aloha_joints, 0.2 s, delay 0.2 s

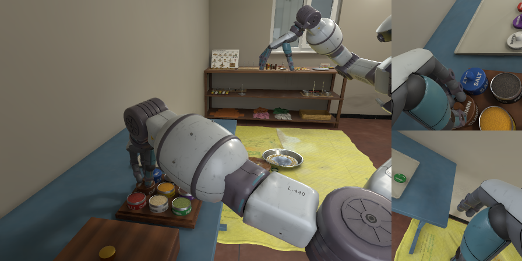R joints 117 76 -43 126 -97 97 -135, 591 -363 1117, 0 0 -100, 100 0 0, 119, tips 21 -14 152, 30 130 154, 6 130 155. L joints 98 59 -49 84 83 -69 -15, 854 421 868, 0 0 -100, -84 54 0, 16, tips 21 -39 153, 34 -74 155, 9 -76 155. Torso joints 285. Base. Camera 439 960 1265, 39 -85 -35, -91 -40 -2
[1.711, 1.022, -0.849, 1.474, 1.446, -1.205, -0.257, 0.13, 0.021, -0.039, 0.153, 0.034, -0.074, 0.155, 0.009, -0.076, 0.155, 2.042, 1.330, -0.751, 2.199, -1.693, 1.698, -2.354, 1.00, 0.021, -0.014, 0.152, 0.030, 0.130, 0.154, 0.006, 0.130, 0.155, 0.285, 0.000, 0.000, 0.000]

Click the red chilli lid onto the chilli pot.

[1.734, 1.014, -0.844, 1.480, 1.442, -1.232, -0.240, 0.16, 0.021, -0.038, 0.153, 0.034, -0.077, 0.155, 0.009, -0.078, 0.155, 2.041, 1.331, -0.751, 2.200, -1.692, 1.697, -2.354, 1.00, 0.021, -0.014, 0.152, 0.030, 0.130, 0.154, 0.006, 0.130, 0.155, 0.285, 0.000, 0.000, 0.000]
